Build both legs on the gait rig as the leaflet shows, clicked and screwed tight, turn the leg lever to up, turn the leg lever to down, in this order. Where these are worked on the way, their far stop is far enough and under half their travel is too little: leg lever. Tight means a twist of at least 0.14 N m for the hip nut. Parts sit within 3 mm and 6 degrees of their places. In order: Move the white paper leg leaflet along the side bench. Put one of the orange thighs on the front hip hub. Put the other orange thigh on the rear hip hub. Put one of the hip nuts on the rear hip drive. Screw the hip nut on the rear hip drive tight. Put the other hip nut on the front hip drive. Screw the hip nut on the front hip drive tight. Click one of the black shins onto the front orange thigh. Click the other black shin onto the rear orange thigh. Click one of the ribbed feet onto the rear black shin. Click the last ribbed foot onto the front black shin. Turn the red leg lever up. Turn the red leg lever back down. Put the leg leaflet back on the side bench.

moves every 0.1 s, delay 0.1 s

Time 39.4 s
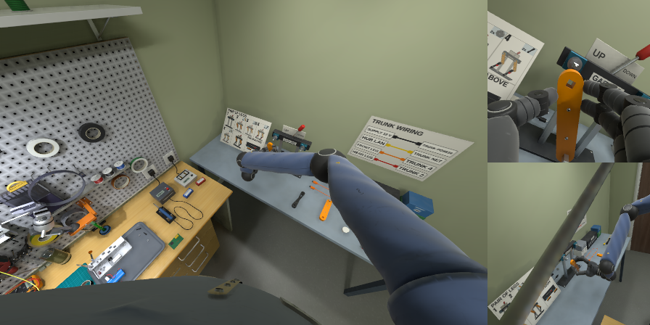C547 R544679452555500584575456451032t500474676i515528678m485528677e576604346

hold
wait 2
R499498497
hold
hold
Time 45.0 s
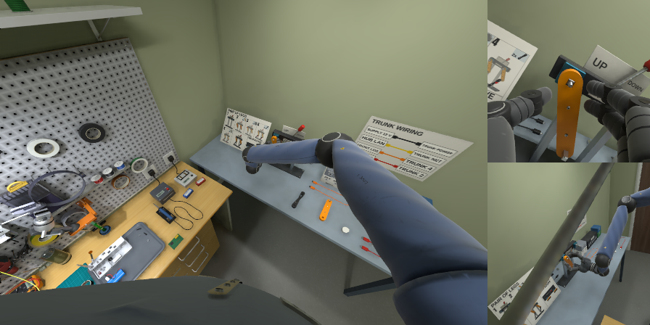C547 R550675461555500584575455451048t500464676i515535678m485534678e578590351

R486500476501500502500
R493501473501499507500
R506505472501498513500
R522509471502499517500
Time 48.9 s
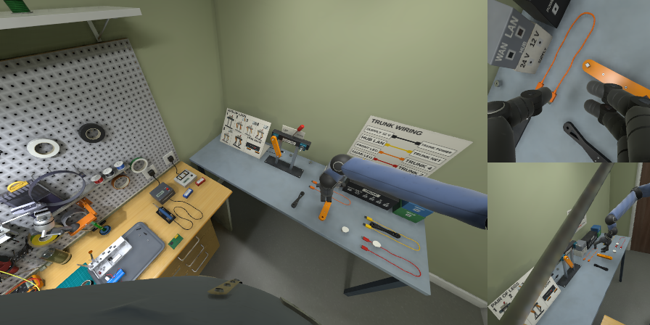C546 R623707390536586535491541409048t500464676i515535678m485534678e671595292

R499499499500502501500
R502500493500507504500
R505502487499513507500
R507503483499517509500
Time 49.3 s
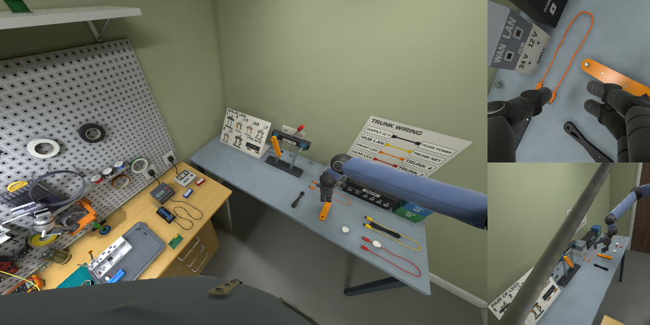C547 R624707389536587534486541410048t500464676i515535678m485534678e671596291

R506503484499518510500
R504502485500518509500e505498493
R502501487500518508500e505489499
R502501487499518508500e504491499
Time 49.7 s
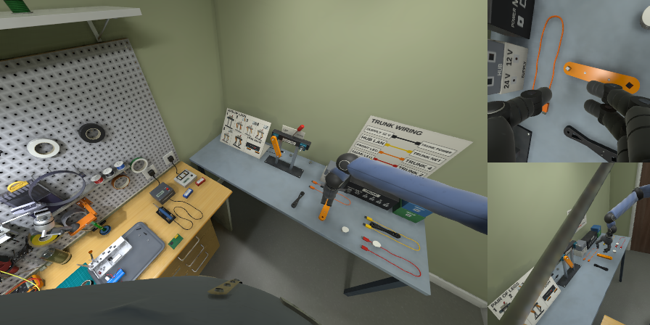C546 R626709383531592525459536416048t500464676i515535678m485534678e673597288

R501502487499518508500e504491499
R500502488500518508500e504489500
R500501489500518507500e503493499
R499501489500518507500e502497498
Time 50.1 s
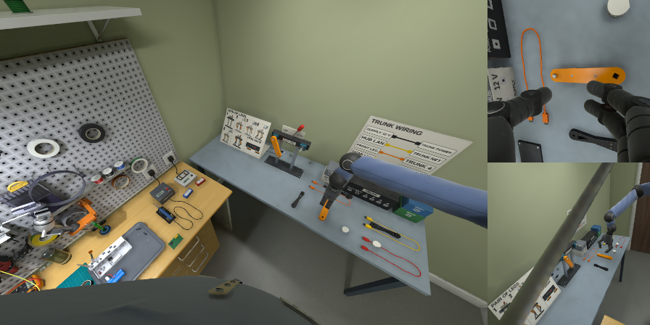C546 R627711377525595517432530433048t500464676i515535678m485534678e675591287

R498501490500519507500e502493500
R498501492500519506500e502493500
R498501492500519506500e502499497
R497502492500519506500
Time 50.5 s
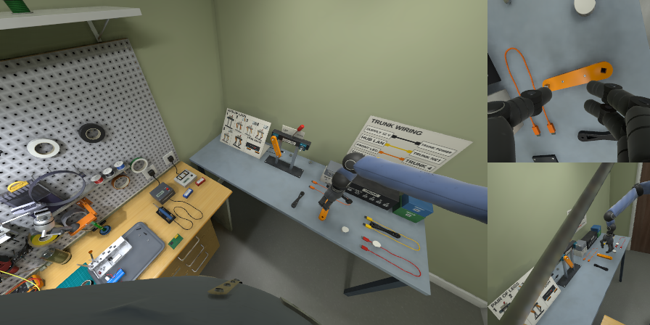C546 R627712373520597511414523455048t500464676i515535678m485534678e676589287

R496502492500519506500
R496502493500519505500
R497502494500519505500
R496503495500519505500e502494500
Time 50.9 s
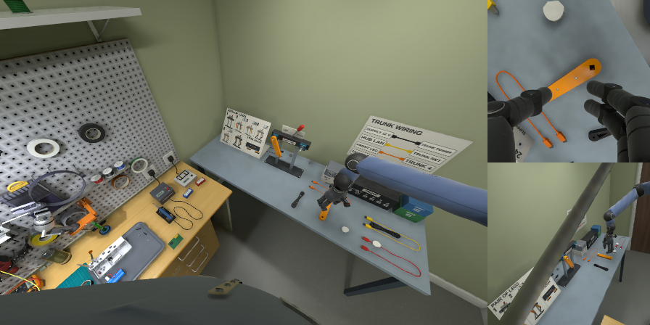C546 R626713370514599506403515480048t500464676i515535678m485534678e676592285

R497503495500519504500e502491502
R497502497501519504500e501498499
R497503496500519505500
R497503496500519504500
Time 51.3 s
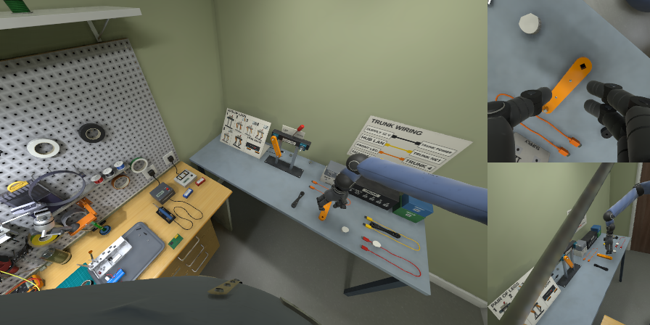C546 R625715369510599504401510505048t500464676i515535678m485534678e677590285

R497504497500519504500
R497505498500519504500
R498505498500519504500
R497504499500518503500
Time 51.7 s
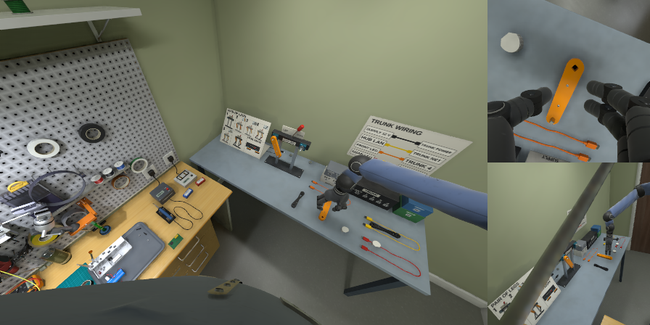C546 R624718367504600501406503535048t500464676i515535678m485534678e677594282

R498504499499517503500
R498504499499514503500
R499502500500510502500
R499501499500506501500
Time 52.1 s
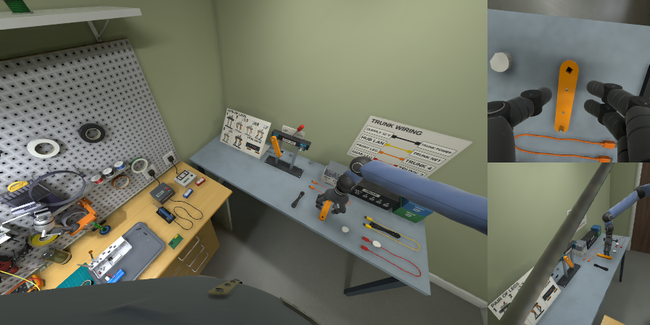C546 R623720367500600500417500556048t500464676i515535678m485534678e676597281

hold
hold
hold
R498508497
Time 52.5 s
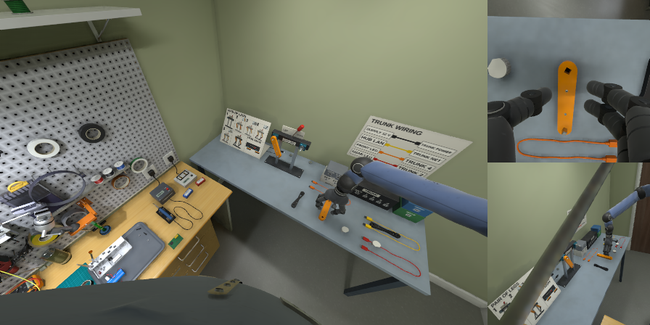C546 R623720367499600500419500558048t500464676i515535678m485534678e676597281

R498517494501499499500e498507499
R498521493e497509499
R499518496e497509499
R499517497e496509500
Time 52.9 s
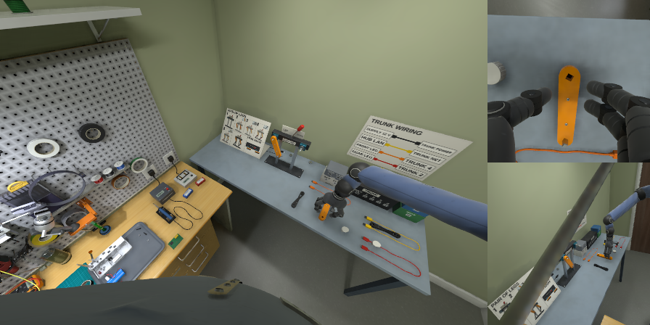C546 R623727365500600500418500558048t500464676i515535678m485534678e676599280

R499515498
R499511499
R499507499
hold
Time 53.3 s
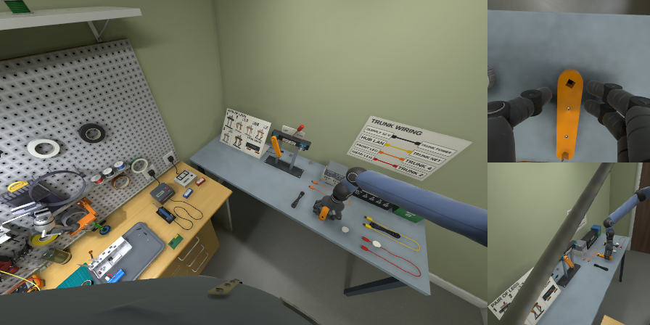C546 R623734365500600500418500558048t500464676i515535678m485534678e674603280

Rt500499501
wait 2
Rt500504500i500496500m500496500
Rt500505500
Rm500496500
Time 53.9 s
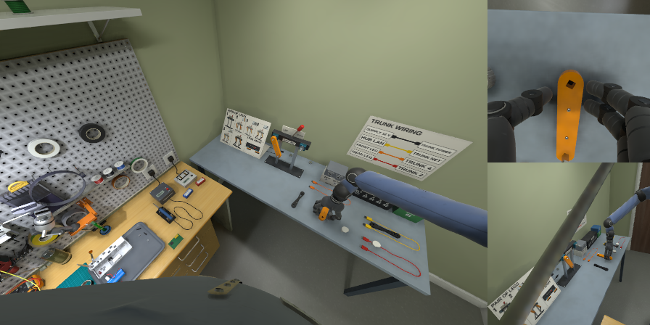C546 R623734365500600500418500558046t500465676i515533678m485533678e674603281

R498500500t500505500i500496500m500496500
Rt500505500i500496500m500496500
Rm500496500
Rt500505500i500496500m500496500
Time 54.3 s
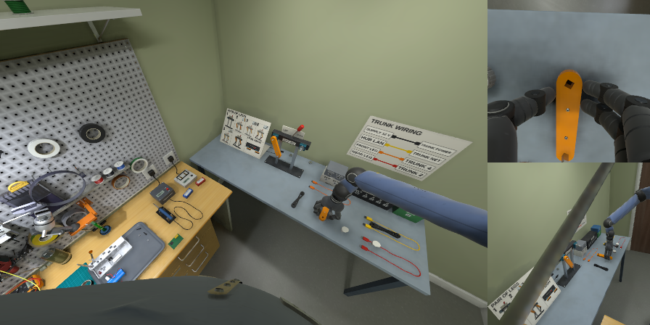C546 R623734365501600500418500558036t500469677i515528678m485528678e674603281

Rt500501500i500501500m500500501
Rt500512496i500492498m500492498
Rt500524491i500484495m500483494
Rt500532486i500476492m500476491
Rt500530487
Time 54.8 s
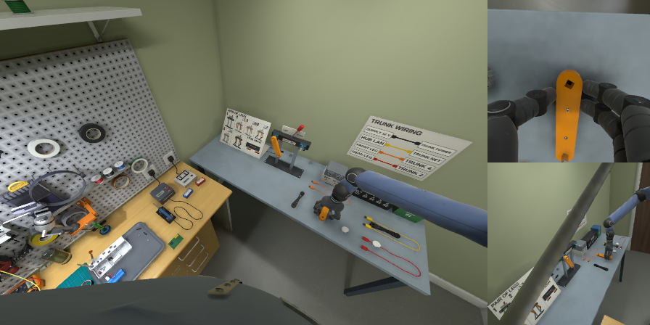C546 R623734365500600500418500558032t500472676i515527677m485527678e674603281

R499496499m500476491
R499489499i500476492
R499483500500499499500
R499481499500496498500
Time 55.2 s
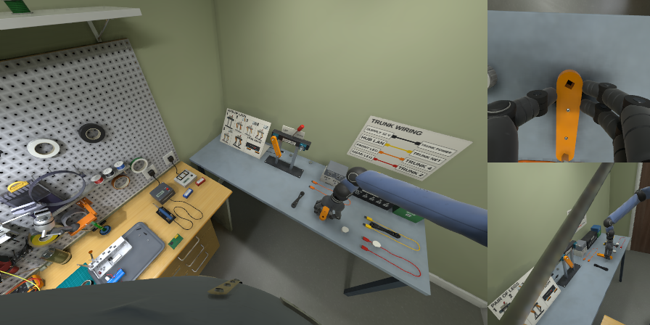C546 R623731365500600501418500557032t500473675i515527677m485527678e675601280

R498484500500491497500
R498488501500486495500
R498492502500483493500
R498493503500482492500
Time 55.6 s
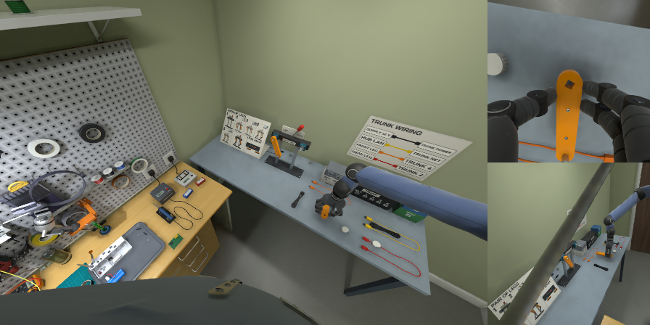C546 R623726366507600502409505541032t500473675i515527677m485527678e675598283

R498493504500482492500
R498493505500482492500
R499492506499483492500e493492517
R499492506499483491500
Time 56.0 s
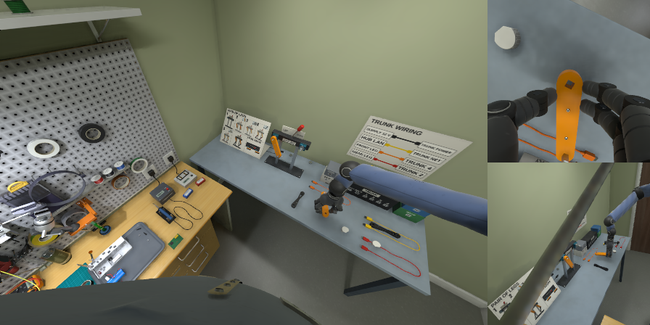C546 R623724368517599504403516517032t500473675i515527677m485527678e673596288

R498492508499483491500
R498493508498483490500
R498493508498483490500e489489522
R498493509498483490500e489480526
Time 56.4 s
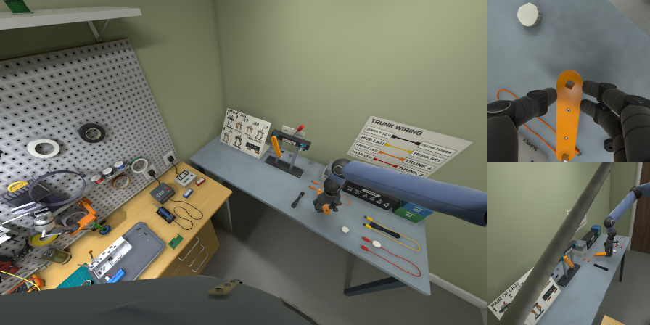C546 R624722371527596507404527495032t500473675i515527677m485527678e670593294

R499492509498483490500e489482524
R498493510498483490500e488491520
R498493510498484490500e486488522
R498493510498484490500e483480527
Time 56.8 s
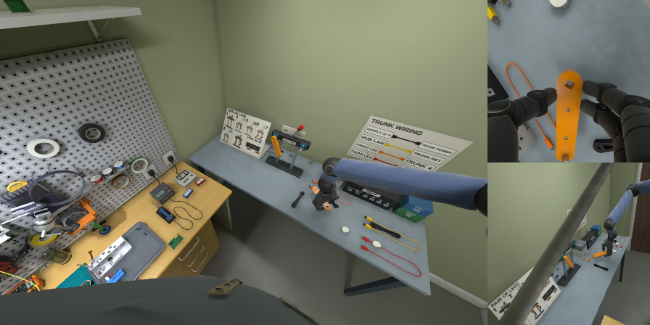C547 R624719375537592513413539471032t500473675i515527677m485527678e665587303

R498492511498484489500e483482526
R498493510497484489500e485491520
R497494510497484489500e486495517
R498493511497484489500
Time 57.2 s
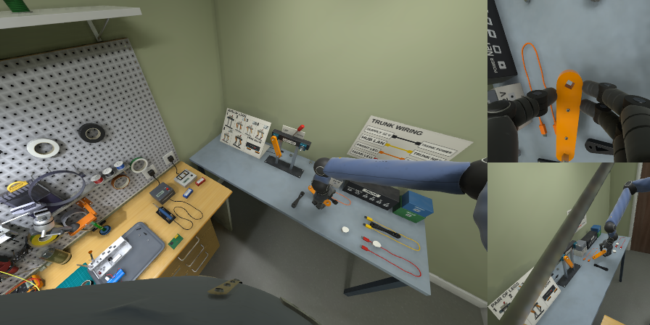C547 R624716381548585521432551448032t500473675i515527677m485527678e657579315

R497494511497484489500
R496493511498485489500
R496493511498485489500
R496493511498484488500
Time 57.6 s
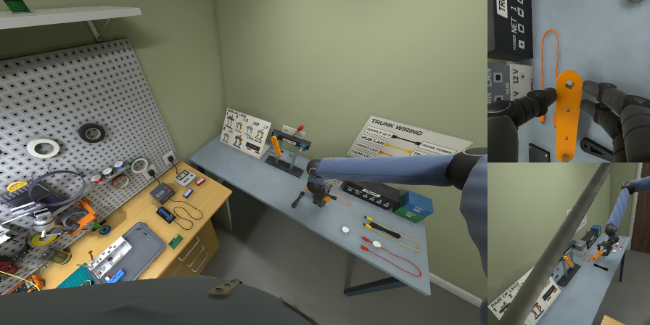C547 R623714385554579528451557434032t500473675i515527677m485527678e652578320

R496495508498488490500
R497497503499494495500
hold
R500498499
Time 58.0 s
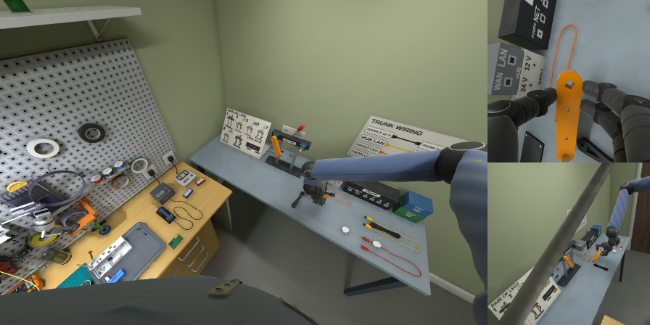C547 R623713388558574534467560427032t500473675i515527677m485527678e648577324

hold
R498497502500497497500
R496495506499491493500
R494494510498486490500
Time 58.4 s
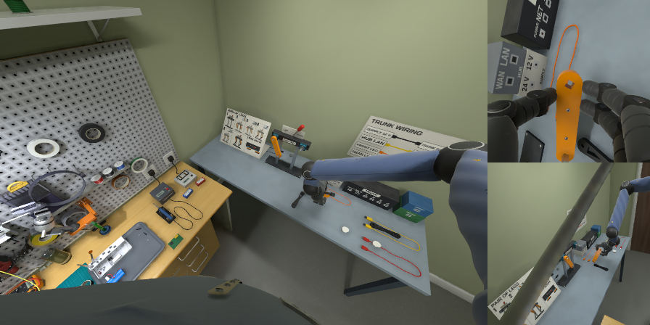C547 R622712390559572537474561425032t500473675i515527677m485527678e646577325

R493494511497485488500
R493493510497485487500e483495515
R493492510498485487500e483495514
R493492511498486487500e483495514
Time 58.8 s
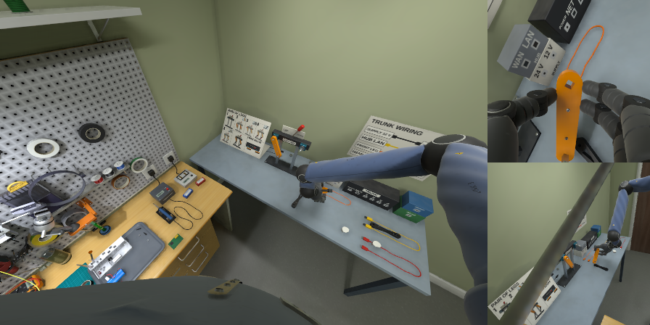C547 R620710395562563548502560420032t500473675i515527677m485527678e639575331

R492493510498486487500e485499511
R490492510498486487500e494508503
R489492510498486487500e503518494
R489491510498486486500e506521491
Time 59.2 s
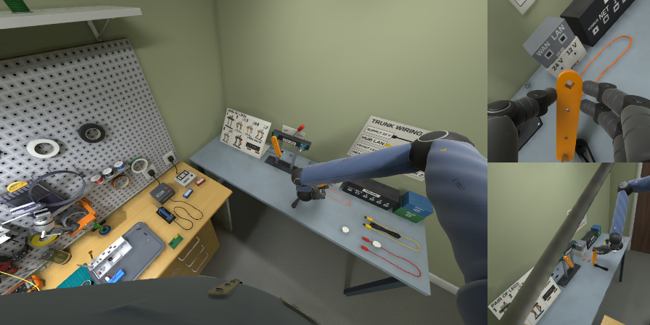C547 R617708399561554557526555420032t500473675i515527677m485527678e635576333

R489490510499486486500e504518491
R487490510499487486500e503515494
R486489510499487485500t500528489i500476491m500475491e501511496
R484489510498487484500e499508498
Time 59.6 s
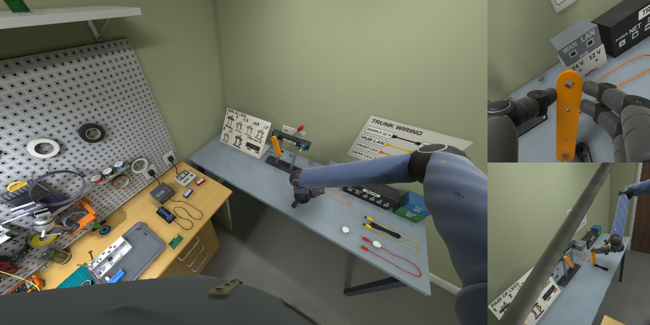C547 R612703405559543569553543427032t500473675i515527677m485527678e638586329

R483488510498488484500e497504501
R480487510499489484500e494503505
R479485510499489484500e492498507
R478485510498490484500e490497510
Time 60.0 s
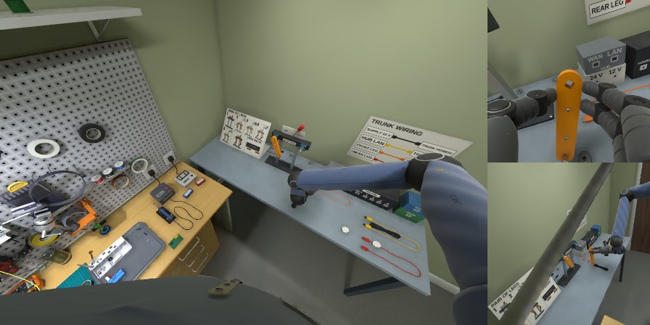C547 R605699410556532577572526436032t500472676i515527677m485526678e638591327

R477484511498490483500e488494510
R476483512498491482500e487495511
R475481512498492482500e485499510
R476481512498494482500e486502509
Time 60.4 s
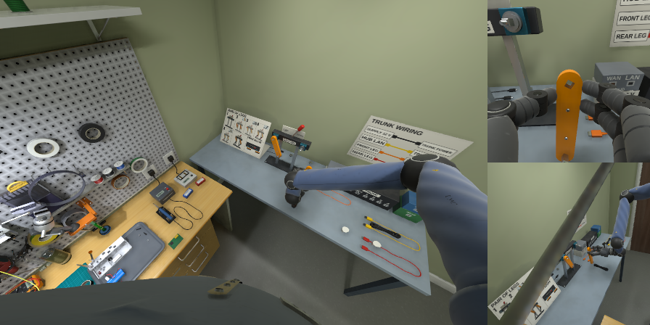C547 R598692415553522582583507444032t500472676i515527677m485526678e636592328

R476481513497495481500e485503509
R477482514497496481500e484503509
R478481515497497481500e483502511
R482483514497498481500e484504509
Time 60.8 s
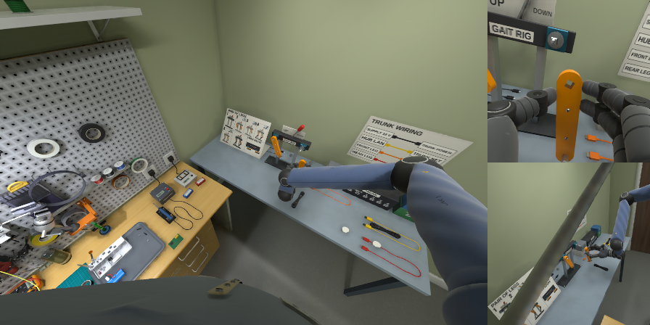C547 R588685421553512584585482450032t500472676i515527677m485526678e632596329

R486485513497499482500e484504508
R491491510497500485500e486500509
R495493508498500488500e488496509
R500496505499500492500e491496507
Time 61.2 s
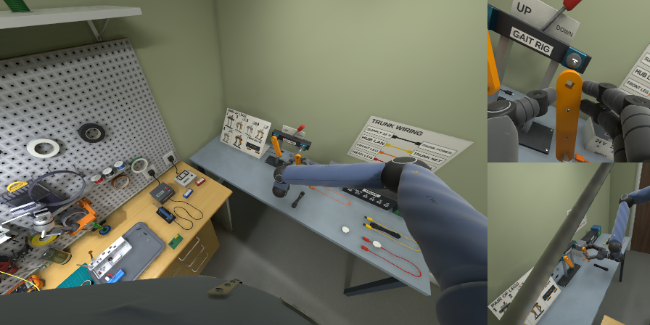C547 R584680427554502584577458452032t500472676i515527677m485526678e626598332

Re494497505
hold
R498499499
hold
hold
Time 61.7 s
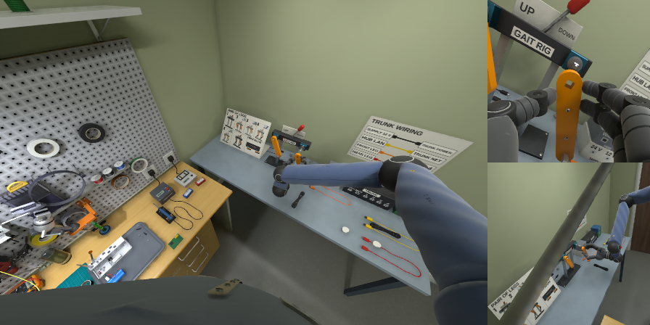C547 R584680427554501584576456452032t500472676i515527677m485526678e625598332

R500493502500501500500
R501488504
R502486506500502500500
R503488506
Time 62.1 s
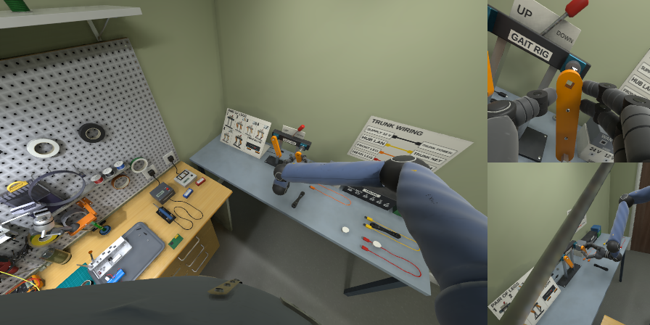C547 R585676429555501583575456451032t500472676i515527677m485526678e627598332

R503492506
R503494506
R503496506
R504497507
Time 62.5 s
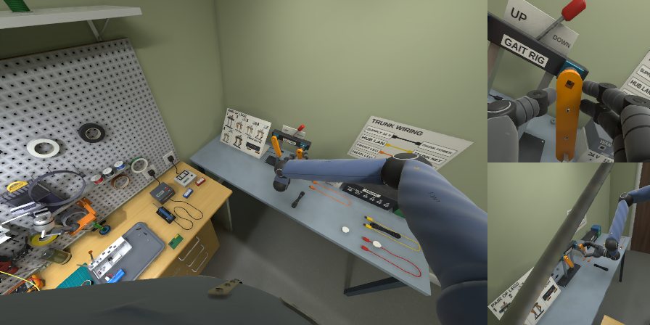C547 R587674432556501583575456450032t500472676i515527677m485526678e626595333

R504499506
R503500505
R503500504
R502498504
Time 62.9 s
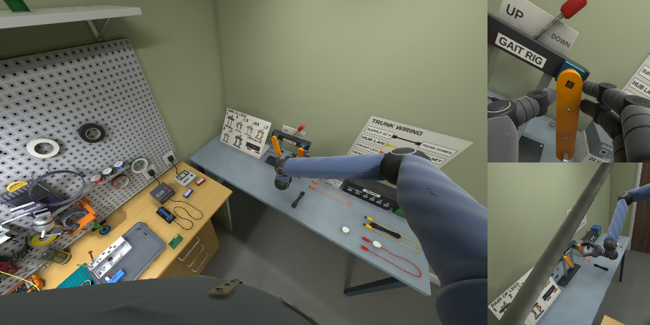C547 R589675434556500583575456450032t500472676i515527677m485526678e624592335

hold
R500498502
hold
hold
